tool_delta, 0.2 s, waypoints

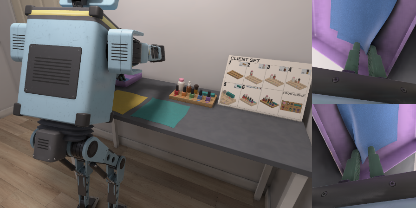R -236 481 1329, 23 85 47, 38 -52 76, 16. L -432 478 1434, 24 85 47, -38 53 -76, 16. Base. Camera 1314, 0 45 89, 100 -1 0

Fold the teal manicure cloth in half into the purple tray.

R500501481 L500500481499500499500 B500500500
